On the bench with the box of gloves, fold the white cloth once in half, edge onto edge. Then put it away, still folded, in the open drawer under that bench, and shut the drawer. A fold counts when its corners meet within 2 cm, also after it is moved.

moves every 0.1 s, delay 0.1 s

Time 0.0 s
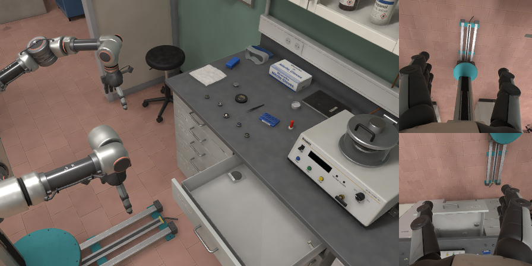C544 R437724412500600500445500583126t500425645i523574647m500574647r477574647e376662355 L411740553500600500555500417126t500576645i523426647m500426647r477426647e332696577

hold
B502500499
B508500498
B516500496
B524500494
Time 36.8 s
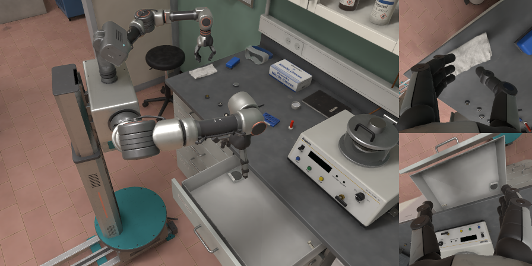C544 R535724449500600500469500595126t500425645i523574647m500574647r477574647e461661410 L511766677499600496599501490041t500530644i523472646m500471646r477472646e429713685

L502494499501517500500e504496498
L501495499502517501500e504497498
L501495500502517501500e504497498
L502495500501518500500
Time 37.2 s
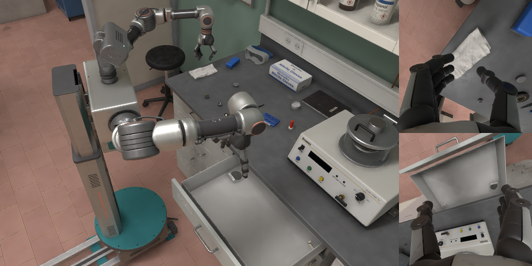C544 R535724449500600500469500595126t500425645i523574647m500574647r477574647e461662410 L512763677498600499593502464043t500531645i523470646m500470646r477470646e431711684

L502495499501518500500
L502494499501517500500
L502494499501517500500
L502495500501518501500
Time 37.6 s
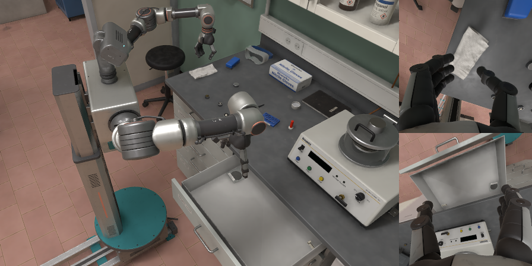C544 R535724449500600500469500595126t500425645i523574647m500574647r477574647e461662410 L513761677497600501580503441043t500531645i523470646m500470646r477470646e432710683

L501495500501518501500
L501495500501517500500
L501495499501516500500
L501496499501513500500
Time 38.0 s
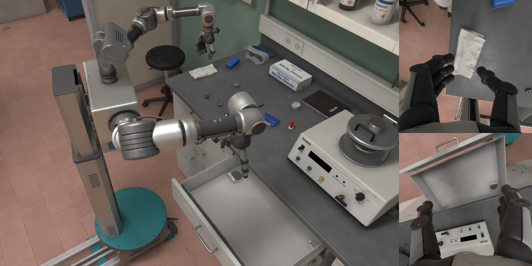C544 R535724449500600500469500595126t500425645i523574647m500574647r477574647e461662410 L514759677497600503561504421043t500531645i523470646m500470646r477470646e433709683

L501497500500509500500
L501499500500504500500
hold
L500500500
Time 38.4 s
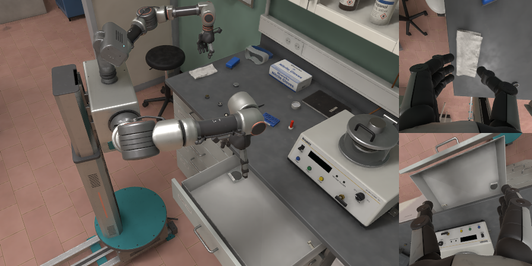C544 R535724449500600500469500595126t500425645i523574647m500574647r477574647e461662410 L514757676498600504550505413043t500531645i523470646m500470646r477470646e433709682

hold
L500501500
L498507501
L495514502
L491523502
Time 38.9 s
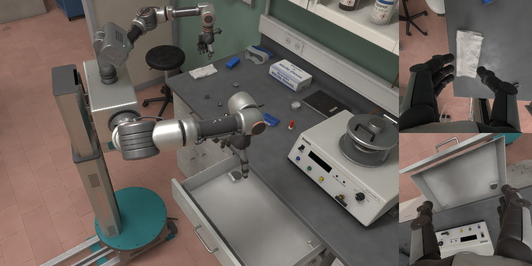C544 R535724448500600500469500595126t500425645i523574647m500574647r477574647e461662410 L514760677498600505550505413043t500531645i523470646m500470646r477470646e433709683

L489530503
L488534503
L489534502500501501500
L492529502
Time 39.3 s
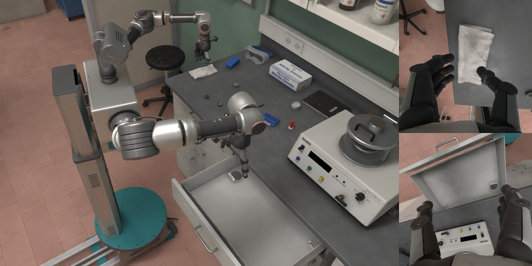C544 R535724449500600500469500595126t500425645i523574647m500574647r477574647e461662410 L509773678497600505550505413043t500531645i523470646m500470646r477470646e428715685

L496523501500500500500
L499516500
L500511500
L500508500e499498500
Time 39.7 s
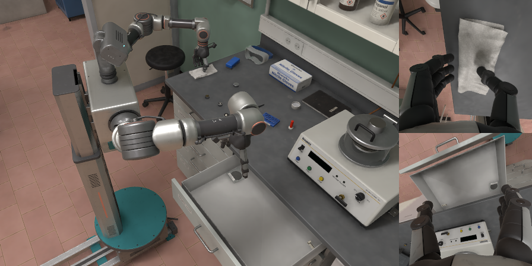C544 R535724449500600500469500595126t500425645i523574647m500574647r477574647e461662410 L507782678497600505549506413043t500531645i523470646m500470646r477470646e427719686

L500507500e500500500
Le500501500
L499503501
L496503507500499500500
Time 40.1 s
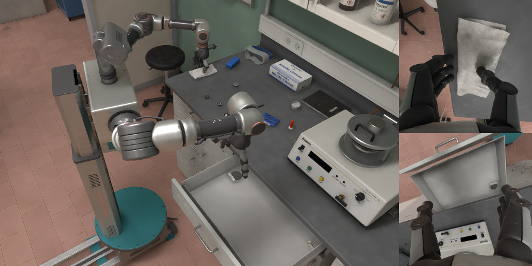C544 R535724448500600500469500595126t500425645i523574647m500574647r477574647e461662410 L507784678497600504549505413043t500531645i523470646m500470646r477470646e427719686

L491503514500498500500
L487503519500498501500
L485503521500498501500
L486504520498497499500
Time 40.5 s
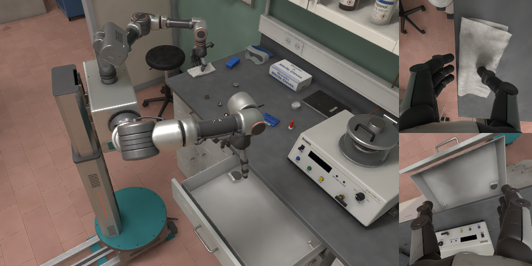C544 R535724448500600500469500595126t500425645i523574647m500574647r477574647e461662410 L503784684497600503551504414044t500532645i523470646m500470646r477470646e423719688

L489505517495498496500
L492506512490499494500
L495508507486499492500
L497508505485499490500
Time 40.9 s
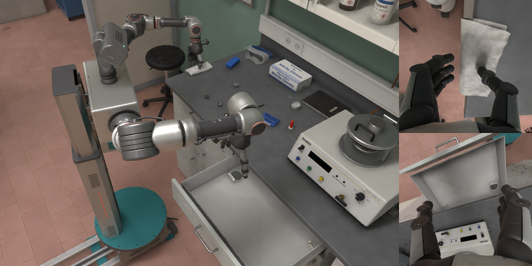C544 R535724448500600500469500595126t500425645i523574647m500574647r477574647e461662410 L500785689505600492553490416045t500533645i523470646m500470646r477470646e415722690

L498508504485500490500t500498500
L498508503485500490500
L498508502485500490500
L499508502484500489500
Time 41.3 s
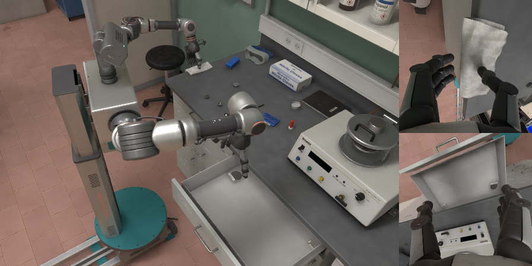C544 R535724448500600500469500595126t500425645i523574647m500574647r477574647e461662410 L499787690519593469550464422045t500533645i523470646m500470646r477470646e407727691

L499508502484500489500t500497500
L499508502484500490500
L499507501485500490500
L500507501485500489500
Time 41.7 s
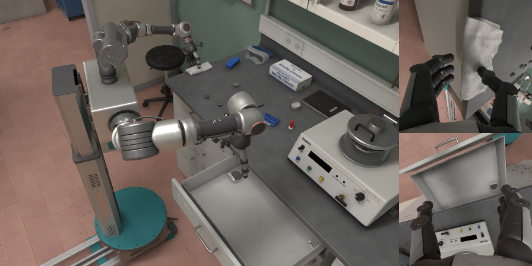C544 R535724448500600500469500595126t500425645i523574647m500574647r477574647e461662410 L499790690532579448543439433045t500533645i523470646m500470646r477470646e403732691

L500508501484500489500
L500507500484500490500t500496500
L500507500484500490500e502514497
L501507499484499489500e502514497
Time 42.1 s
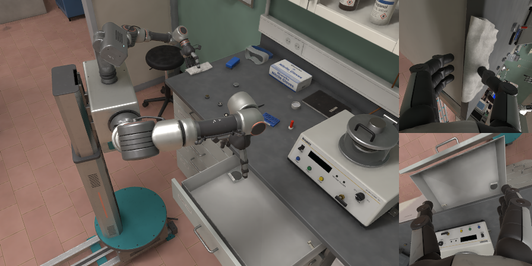C544 R535724448500600500469500595126t500425645i523574647m500574647r477574647e461662410 L499791690543559432532419450045t500533645i523470646m500470646r477470646e402739691

L501504498486499490500t500496499
L502494497494500496500t500496499
L503482496501500501500t500496499
L502477496504500503500t500499499
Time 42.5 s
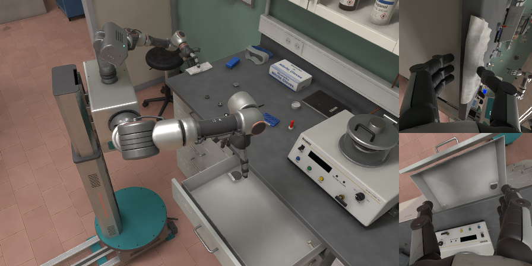C544 R535724449500600500469500595126t500425645i523574647m500574647r477574647e461662410 L500790689548545425524411462042t500530645i523470646m500470646r477470646e403743690

L501480498505500503500t500501500
L501489499t500502500
L500497500
Lt500502500
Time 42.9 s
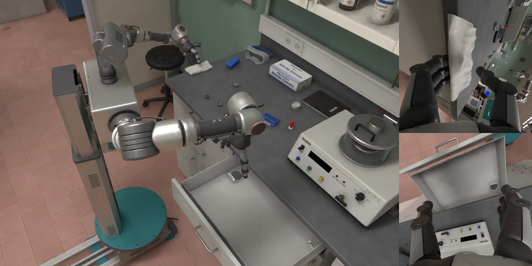C544 R535724448500600500469500595126t500425645i523574647m500574647r477574647e461662410 L501783687547550427527413458042t500530645i523470646m500470646r477470646e401739691

L500500501
Lt500498500i500503500m500502500r500502500
Lt500496500i500505500m500505500r500505500
L499500501
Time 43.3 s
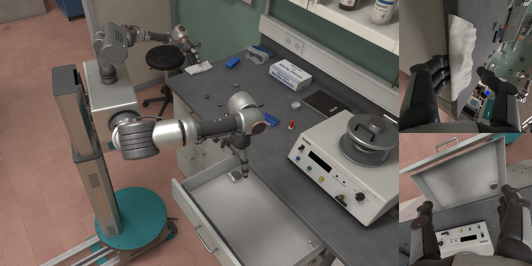C544 R535724449500600500469500595126t500425645i523574647m500574647r477574647e461662410 L501783688547550427527413458042t500531645i523471646m500471646r477471646e401739691

Lt500496500i500505500m500505500r500505500
L499501502t500496500i500505500m500505500r500505500
L499501501t500496500i500505500
L499501501t500496500i500505500m500505500r500504500
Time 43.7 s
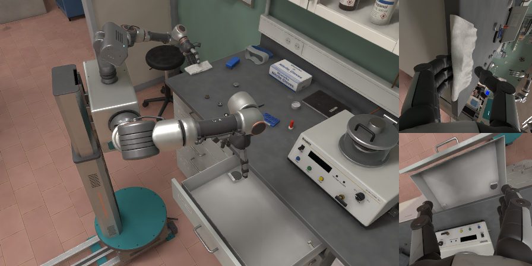C544 R535724449500600500469500595126t500425645i523574647m500574647r477574647e461662410 L500784688547550427527413458031t500526645i523477646m500477646r477477646e401739691

Lt500496500i500505500m500504500r500504500
L499500501t500496500i500505500m500504500r500504500
L499500502t500496500i500505500m500505500r500504500
L499500502t500496500i500505500r500504500
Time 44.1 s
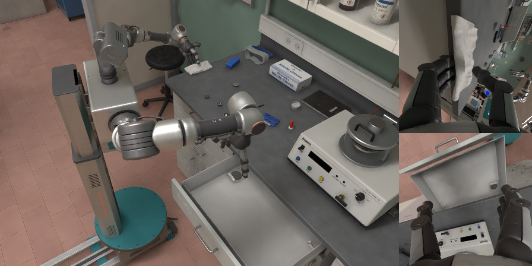C544 R535724449500600500469500595126t500425645i523574647m500574647r477574647e461662410 L500784689547550427527413458022t500522644i523483646m500482646r477481646e401739691

L499501501t500496500i500505500m500505500r500504500
L499501501t500496500i500505500m500505500r500504500
L499500502t500496500i500505500m500505500r500504500
Lt500496500i500505500m500505500r500505500
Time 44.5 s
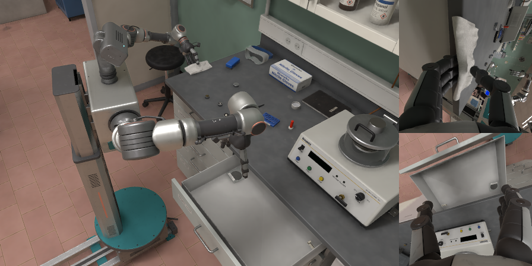C544 R535724449500600500469500595126t500425645i523574647m500574647r477574647e461662410 L499784690547550427527413458013t500518644i523488647m500487646r477486646e401739691

Lt500496500i500505500m500505500r500505500
Lt500496500i500505500m500505500r500505500
Lt500496500i500505500m500505500r500505500
Lt500496500i500505500m500505500r500505500
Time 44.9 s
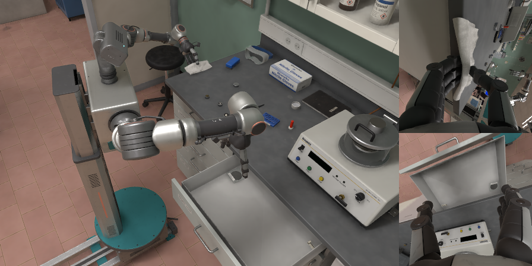C544 R535724449500600500469500595126t500425645i523574647m500574647r477574647e461662410 L499784690547550427527413458003t500513644i523494647m500493647r477491647e401739691

Lt500496500i500505500m500505500r500505500
Lt500496500i500504500m500505500r500505500
Lt500495500r500505500
L499499500500500501500t500494500m500505499r500504500
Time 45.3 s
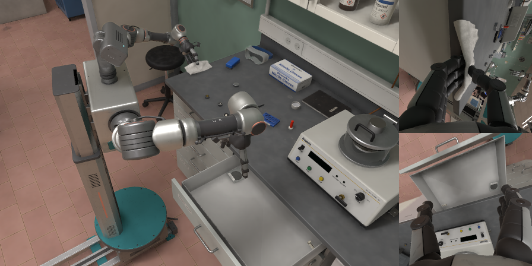C544 R535724449500600500469500595126t500425645i523574647m500574647r477574647e461662410 L499784690547550427527413458000t500512645i523499647m500495648r477496647e401739691

L499492500502500502500t500498499m500504498r500501500
L500482500504500502500t500494497i500502499m500507497r500502499
L501473498505500503500m500508497r500502499
L500468494506500505500
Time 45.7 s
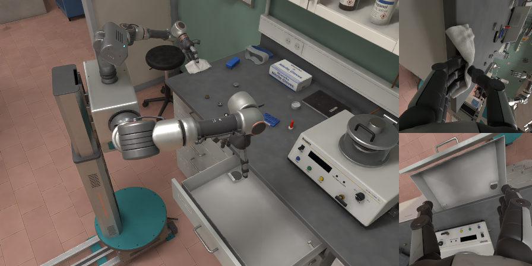C544 R535724449500600500469500595126t500425645i523574647m500574647r477574647e461662410 L499779690546554429529416455000t500511646i523500647m500494648r477499646e400737691

L499467488507500505500
L499467481507500504500
L498470472506501504500t500494498
L497474466505501504500
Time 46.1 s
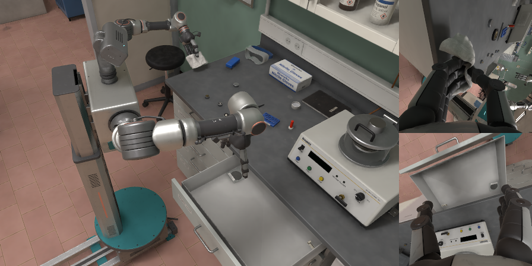C544 R535724449500600500469500595126t500425645i523574647m500574647r477574647e461662410 L499765683542564436535423446000t500511646i523501646m500494649r477500646e397730692

L498477463505500504500
L498478464504500503500
L498483470503501502500
L499488479502501502500
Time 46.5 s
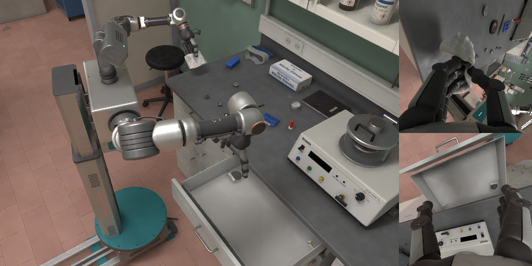C544 R535724449500600500469500595126t500425645i523574647m500574647r477574647e461662410 L497755668538571440538429441000t500511646i523501646m500494649r477500646e393726692

L499494490501500501500
L500498497
hold
hold
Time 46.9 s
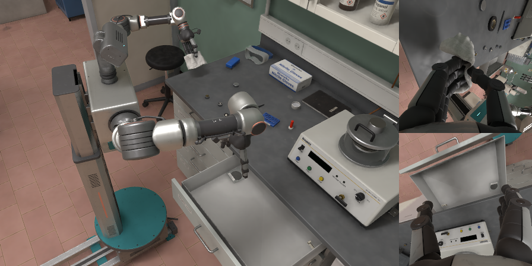C544 R535724449500600500469500595126t500425645i523574647m500574647r477574647e461662410 L497753664537572442539431439000t500511646i523501646m500494649r477500646e393726692

hold
hold
hold
hold
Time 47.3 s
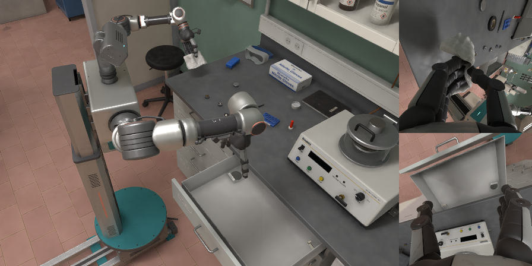C544 R535724449500600500469500595126t500425645i523574647m500574647r477574647e461662410 L497753664537572441539431440000t500511646i523501646m500494649r477500646e394726692

hold
hold
hold
hold
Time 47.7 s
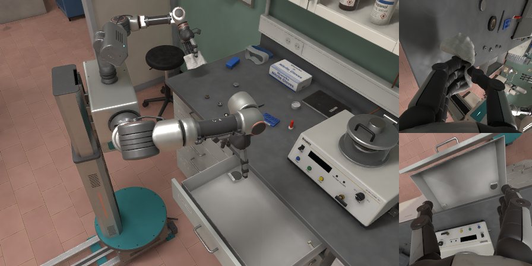C544 R535724449500600500469500595126t500425645i523574647m500574647r477574647e461662410 L497753664537572441539431440000t500511646i523501646m500494649r477500646e394726692

hold
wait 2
B500500494
B501500483
B501500470
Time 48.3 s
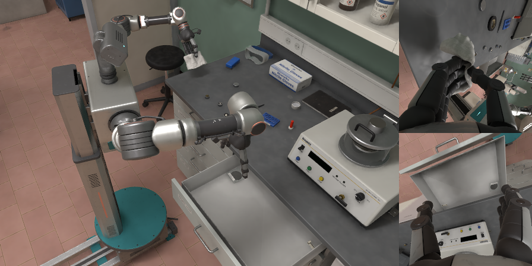C544 R534724448500600500469500595126t500425645i523574647m500574647r477574647e460662410 L498753663537572441539430439000t500511646i523501646m500494649r477500646e394726692

B501501458
B502501447
B502500439
B502501432
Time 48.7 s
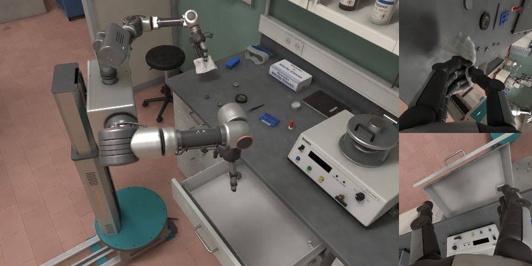C544 R524724433500600500481500598126t500425645i523574647m500574647r477574647e446662403 L514753651530572437531430435000t500511646i523501646m500494649r477500646e414726692

B502501427
B503501425
B502502426
B502502428
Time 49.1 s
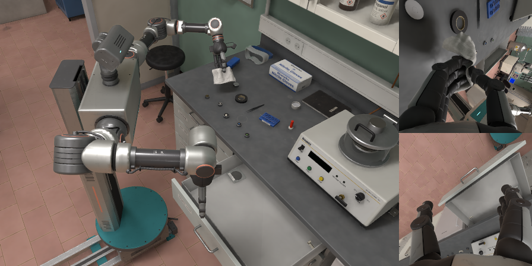C544 R500724408500600500502500600126t500425645i523574647m500574647r477574647e418662397 L538753624515572432516430430000t500511646i523501646m500494649r477500646e450726685

B502501433
B501501440
B501501449
B501501459
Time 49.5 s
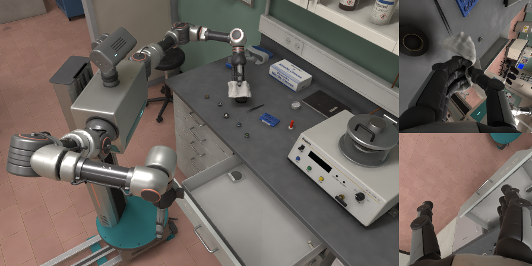C544 R474724391500600500523500597126t500425645i523574647m500574647r477574647e391662397 L554753594501572431502431428000t500511646i523501646m500494649r477500646e481726673

B501501471
B501500484
hold
hold
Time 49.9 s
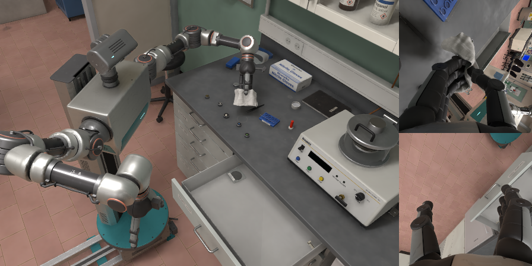C544 R461724385500600500532500595126t500425645i523574647m500574647r477574647e378662399 L560753580494572431495431428000t500511646i523501646m500494649r477500646e494726665

hold
hold
hold
hold
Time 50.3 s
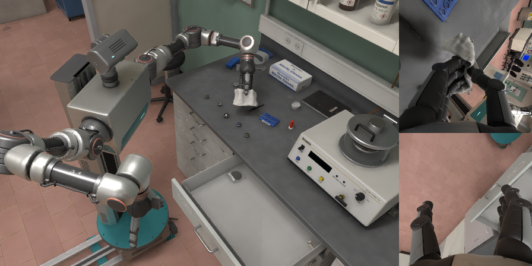C544 R461724386500600500532500595126t500425645i523574647m500574647r477574647e379662399 L560753580495572431495430428000t500511646i523501646m500494649r477500646e494726665

hold
R500505504501497499500t500505500i500495500m500495500r500495500 L499500491500499500500
R501511508502494497500t500511500i500489500m500489500r500489500 L499500480500497500500
R501519512503491494500t500511500i500489500m500489500r500489500 L499500467500496500500
